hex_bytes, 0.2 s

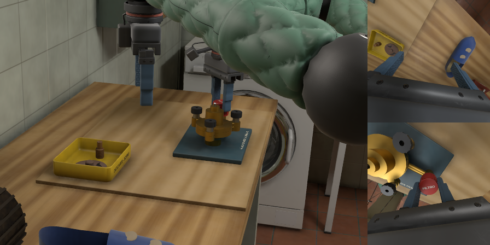R 111 463 1470, 0 100 0, -50 0 87, 39. L -60 306 1046, 0 100 0, 14 0 -99, 110. Camera 553, 1 33 94, 100 -4 0

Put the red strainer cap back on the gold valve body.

8008018077FF7FF947FF18007FF800800800800000
